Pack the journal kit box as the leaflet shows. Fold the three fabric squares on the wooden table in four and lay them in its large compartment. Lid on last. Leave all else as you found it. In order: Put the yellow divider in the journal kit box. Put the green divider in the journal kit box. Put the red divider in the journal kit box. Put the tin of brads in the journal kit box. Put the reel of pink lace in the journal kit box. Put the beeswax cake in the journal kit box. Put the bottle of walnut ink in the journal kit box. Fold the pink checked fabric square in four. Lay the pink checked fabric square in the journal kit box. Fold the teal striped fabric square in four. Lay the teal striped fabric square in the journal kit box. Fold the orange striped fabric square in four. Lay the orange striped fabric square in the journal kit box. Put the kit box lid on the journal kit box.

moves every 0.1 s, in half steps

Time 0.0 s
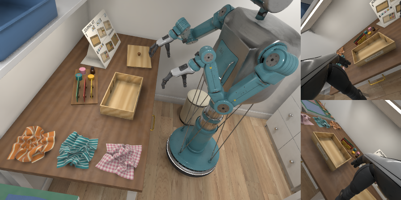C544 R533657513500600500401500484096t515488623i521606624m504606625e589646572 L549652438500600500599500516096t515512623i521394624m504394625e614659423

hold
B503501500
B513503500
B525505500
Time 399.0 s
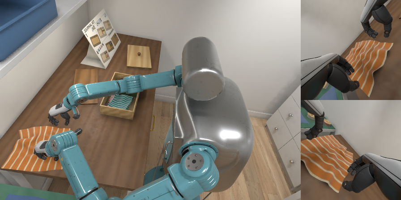C544 R415696395500600501400500495030t515525624i521569625m504569625e497659439 L420696350500600500597500477029t515475624i521431625m504430625e491665290

hold
L500500500499500499500
hold
L499500501500500500500
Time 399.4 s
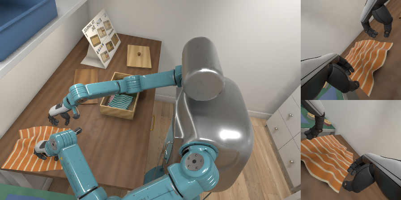C544 R415696395500600501400500495030t515525624i521569625m504569625e497659439 L420696350500600500597500477029t515475624i521431625m504430625e490665291

hold
L500500500
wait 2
R500502500 L501502499500498500500
R500504500500498500500 L501504499500494500500
R500506500 L501508499500490500500
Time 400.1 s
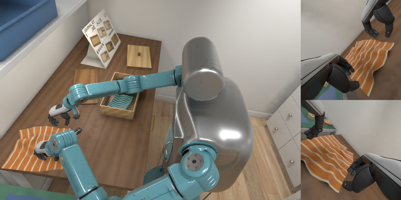C544 R415697395500600501400500495030t515525624i521569625m504569625e497659439 L420696349500600500598500480029t515475624i521431625m504430625e491665291

R500510500500496500500 L504510498500486500500
R500514500500494500500 L507516498500480500500
R500518500500494500500 L507520498500476500500
R500520500499494501500 L506522497500474500500
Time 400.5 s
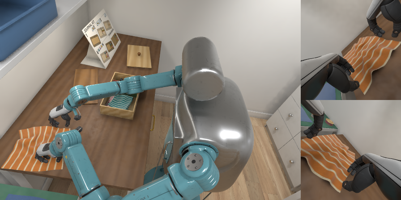C544 R415700395500600501400500491030t515525624i521569625m504569625e498661439 L421700349500600500600500495029t515475624i521431625m504430625e492668293

R500520500499494501500 L506522497500476500500
R500522500 L506524497500484500500
R500524500 L503524500e504504498
R500520500 L500518500
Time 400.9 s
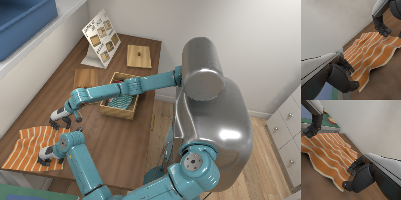C544 R415705395500600500401500489030t515525624i521569625m504569625e499663440 L422705349500600500600500505029t515475624i521431625m504430625e493670294

R500512500 L499510499
L500506500
hold
R500500500
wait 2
R500502500 L500502500
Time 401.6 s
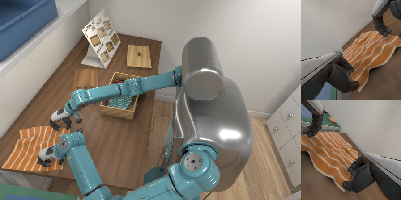C544 R415706395500600500401500489030t515525624i521569625m504569625e499663439 L422706349500600500600500504029t515475624i521431625m504430625e493670294

R500504500 L500504500
R500508500 L500508500
R500512500 L500512500
R500512500 L500512500
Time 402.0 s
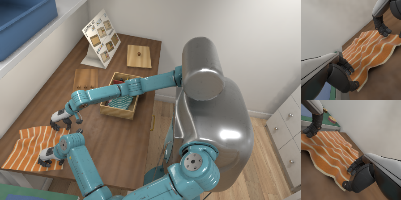C544 R415707395500600500401500489030t515525624i521569625m504569625e499664439 L422707349500600500600500504029t515475624i521431625m504430625e493671294

R500512500499500499500 L500512500
R500510500 L500510500
R500508500 L500506500
L500502500
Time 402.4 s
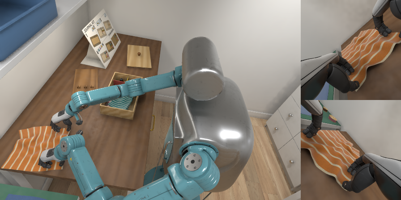C544 R415709395500600499401500489030t515525624i521569625m504569625e500664439 L422709349500600500600500504029t515475624i521431625m504430625e494671294

hold
hold
L500500500
R500502500 L500504500
R500506500 L500506500
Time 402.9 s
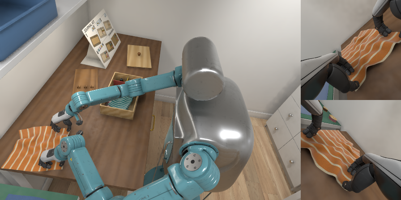C544 R415710395500600499401500489030t515525624i521569625m504569625e500665439 L422710349500600500600500504029t515475624i521431625m504430625e494672294

R500508500 L500508500
R500508500 L500510500
R500510500501500499500 L500514500
R500512500t500501500i500499500m500499500 Lt500499500i500501500m500501500
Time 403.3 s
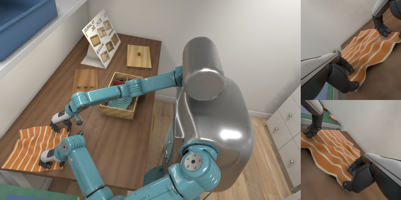C544 R415710394500600500401500489030t515525624i521569625m504569625e500664438 L422710349500600500600500504030t515476624i521431625m504431625e494672294

Rt500503500i500498500 Lt501497500
Rt501513497i500492498m500496499 L500512500t501487497i500507498m500503499
Rt503522493i500486496m500493498 Lt502478494i500513496m500506498
Rt503524492i500485495m500492497 Lt503476493i500515496m500508498
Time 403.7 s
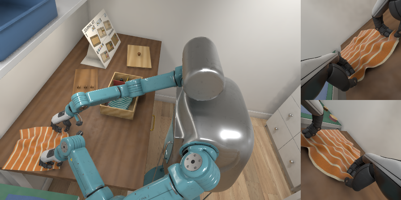C544 R415710394500600500401500489006t516540620i521559623m504563623e500664438 L421710349500600500600500504007t516460620i521441622m504436623e494672294

Rm500494499
Rt501508498i499494499 Li500507498m500504500
R501508501t500506499 L503508500t501494498i500506499
Rt500503500i500495500 L501510499t500497500i500504500m500501501
R500512503t500500501i500497500m500500501 Lt499501501i499502500
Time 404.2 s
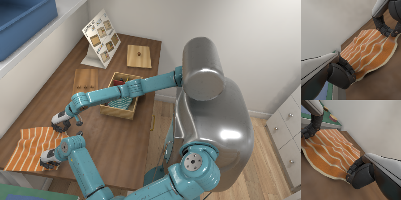C544 R415710394500600500401500488000t516544620i521557623m504559623e500665438 L422710349499600500600501504000t517457621i521443623m504441623e494672294

Rt500498501i500498500 L503512500499500499500t499502501i499501500m500500501
Rt499497502i500500501 L503514500t499503502i500500501
Rm500500501 Lm500499501
Rt500505498i500496499m500498500 Lt500495499i500504500m500501501
Rt501512495i500492497m500495499 Lt501488495i500509497m500505499
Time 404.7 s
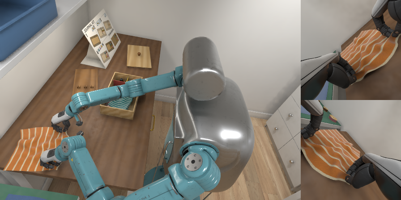C544 R415710394499600500401499488001t516542622i521556624m504558624e500665438 L422710349499600500600501504001t516458622i521444624m504441624e494672294

Rt502516493i500489496m500494498 L501514499t502484492i499512495m500506498
R503512503t502516493i499489496 Lt502483492i499512495m500506498
Rt502516493i499488496m501497499 L503512500
R501512501t502516493m501497499
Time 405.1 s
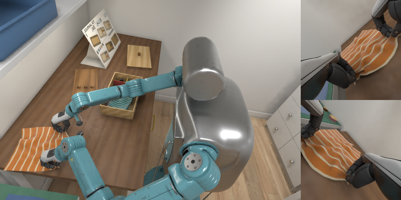C544 R415710394499600499401499488000t515543621i520556624m504554622e500665438 L421710349499600500600501504000t516458622i520445623m504446623e494672294

Rt503517493i500487495 Lt502483492i500513495
Rm500497499
Ri499487495
R501512501t502518492m500496499 Lt502482492
Ri499486495
hold
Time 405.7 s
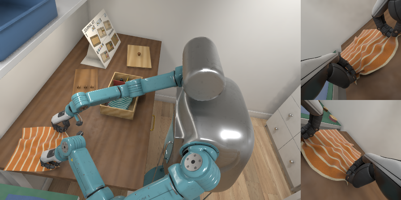C544 R415710394500600500401499488000t516543622i521555624m505553623e500665438 L422710349499600500600501505000t517457622i522445624m504447622e494672294

Rm500496498 Lm501503499
Rt502519491i498486494
hold
Lm500503499
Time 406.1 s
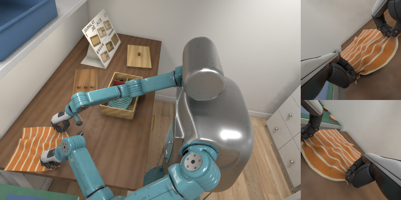C544 R415710394500600500401499488000t515543622i520555624m504552623e500665438 L422710349499600500600501505000t517457622i522445624m505447623e494672294

hold
R502510504 L503510500i498514495
R503506506 L503508500
R505498507 L503498503
R506486508 L503486503t501481492
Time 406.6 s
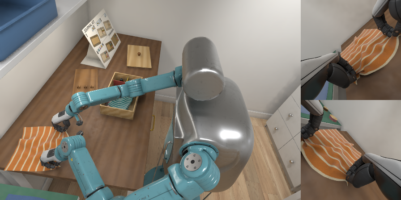C544 R415710395500600500401500489000t515543622i520555624m504552623e500665439 L422710349500600500600500505000t516458622i522445624m504447623e494672294

R507472507 L504472504i498514494m500504499
R510462509 L504462504500500497500t502481492
R518460513501502499500 L506460508i499515494
R523464516501506499500 L509464514499504499500
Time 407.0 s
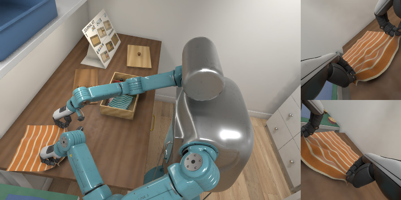C544 R418703397501600500401501489000t515543622i520555624m504552623e500664443 L423703350501600500600499504000t516457622i521445625m504447624e492670295

R529472518500510500500 L513470515500506500500t502481491
R534478520500512500500 L516476518500508500500t502480491i498515493m500505497
R538480524500512500500 L518482519500508500500
R539482525501512499500 L518484522500508500500
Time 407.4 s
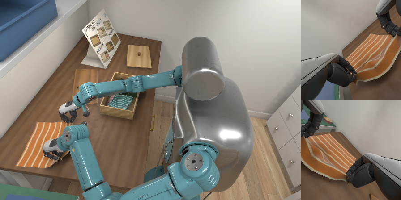C544 R425697401500600500400500497000t515543622i520555624m504552623e502667449 L426697354500600500600500499000t517456622i524446625m504448623e491669295

R538484524500512497500 L518484522500508497500
R537484522499512499500 L518482522501508499500
R535486521501512499500 L516484518500508500500
R529488516501510499500 L513488515500506500500
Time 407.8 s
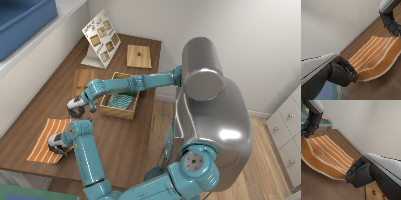C544 R433693406500600500400500506000t515543622i520555624m504552623e505669455 L430694358501600500600499493000t517455622i524446625m504448623e490668297

R519492512500506500500 L509492511500504500500
R512496508500504500500 L505496507500504500500
R507498504 L503498503
hold
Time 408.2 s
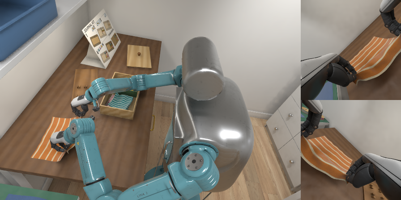C544 R436692408500600500400500509000t515543622i520555624m504552623e506670456 L431692360501600500600499490000t517455622i524446625m504448623e490668297

R500500500 L500500500
hold
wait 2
R500492500 L500492500
R500480500e505486491 L501480501e509490508
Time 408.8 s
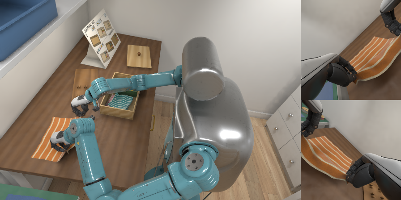C544 R436691408501600500400501509000t515543622i520555624m504552623e506669456 L431692360501600500600499490000t517455622i524446625m504448623e490668297

R501466499e512474484 L501466501e515478513
R503454500e515466481 L503454500e518468516
R501448501e512462481 L501448499e515466516
R500450500e510460482 L499450499499500501500e513462515
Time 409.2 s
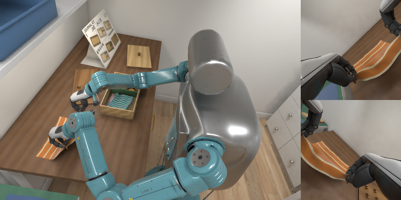C544 R436682408500600500400500509000t515543622i520555624m504552623e508663453 L432682360501600500600499490000t517455622i524446625m504448623e493661300

R500454500e511460485 L500454500e512460511
R500456500e511460488 L500456500e512462511
R500462500e511460488 L500460500e513462509
R500462500e511460488 L500462500e512462508
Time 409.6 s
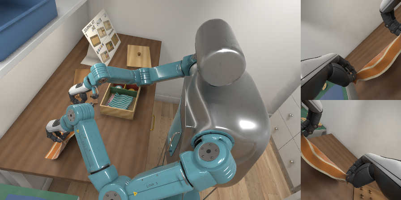C544 R436672408501600500400501509000t515543622i520555624m504552623e510654450 L432672359500600499600500490000t517455622i524446625m504448623e495653303

R500460500e509460490 L500460500e512462508
R500462500e509460490 L500462500e512462508
R500458500e509458490 L500460500e510460509
R500458500e509458490 L500460500e510460509
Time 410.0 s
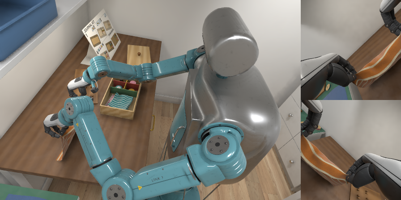C544 R436664408501600500400501509000t515543622i520555624m504552623e512645447 L432664359500600499600500490000t517455622i524446625m504448623e498644305

R500460500e508460488 L500460500e510460509
R500464500e509462487 L500462500e510462509
R499462499e509460487 L500460500e511462512
R499462499e509460487 L500462500e512464514
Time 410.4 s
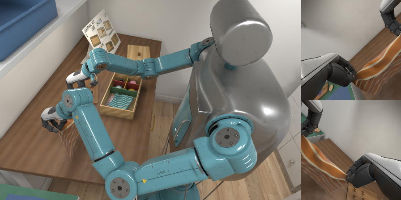C544 R436655408501600500400501509000t515543622i520555624m504552623e514636445 L432655359500600499600500490000t517455622i524446625m504448623e500636307

R500468500e512464487 L499470501e513466512
R501482501e512476487 L499482501e512478511
R500494500e505492488 L500494500501500499500e508494510
Re501502493
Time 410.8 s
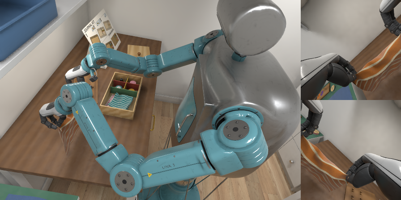C544 R436651408501600500400501509000t515543622i520555624m504552623e516631442 L432651360501600500600499490000t517455622i524446625m504448623e503631309

hold
hold
hold
hold
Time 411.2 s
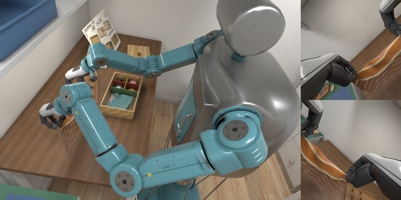C544 R436651408501600500400501509000t515543622i520555624m504552623e516631442 L432651360501600500600499490000t517455622i524446625m504448623e502632309

hold
hold
hold
hold
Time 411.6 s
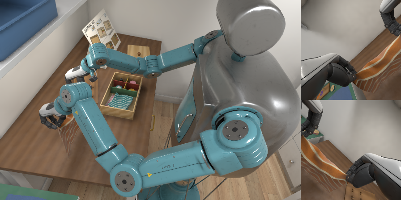C544 R436651408501600500400501509000t515543622i520555624m504552623e516631442 L432651360501600500600499490000t517455622i524446625m504448623e502632309

hold
hold
hold
hold
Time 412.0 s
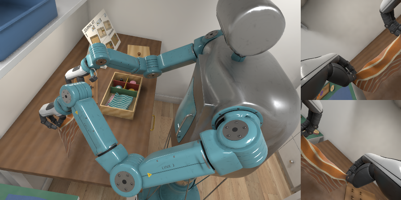C544 R436651408501600500400501509000t515543622i520555624m504552623e516631442 L432651360501600500600499490000t517455622i524446625m504448623e502632309

hold
R497502503 L497502500
R496506507 L496506502
R496514513 L496512504
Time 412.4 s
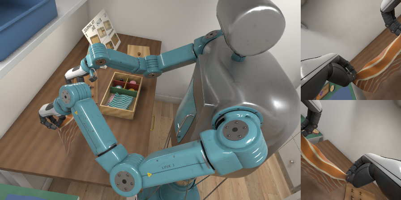C544 R436652409500600500400500509000t515543622i520555624m504552623e517631442 L431652360501600500600499490000t517455622i524446625m504448623e502632310

R497520516 L496518504500500503500
R502528513 L500528503
R510536507 L510538501
R520540502e521522519 L520542499
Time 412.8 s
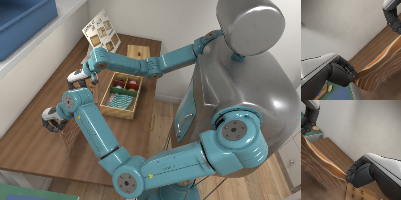C544 R437658411501600500400501509000t515543622i520555624m504552623e519634444 L432658360500600500600500490000t517455622i524446625m504448623e504634309

R528538499e521520530 L530540497
R537538498e525522526 L535536497
R540536498 L538536497
R539536495 L538536497
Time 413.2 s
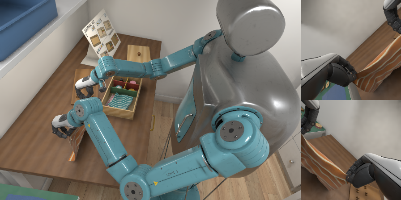C544 R445666410500600500400500509000t515543622i520555624m504552623e524639449 L439667360500600500600500490000t517455622i524446625m504448623e510640306

R539536495 L540536498
R538536497 L538534497
R538536497 L539536495
R538536497 L539536495
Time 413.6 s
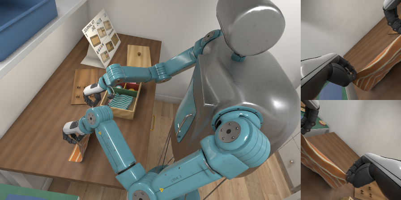C544 R453674410500600500400500509000t515543622i520555624m504552623e531645451 L448674359500600500600500490000t517455622i524446625m504448623e517646303

R539534495e538528502 L540536498
R540534498 L540536498
R538536497 L539536495
R538536497 L538536497
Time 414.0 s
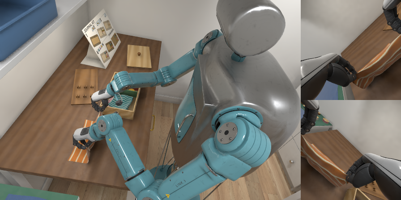C544 R461682409500600500400500509000t515543622i520555624m504552623e539650452 L456682358500600500600500490000t517455622i524446625m504448623e524650299

R539536495 L538536497
R539536495 L538536497
R538536497 L538534497
R538534497 L539534495
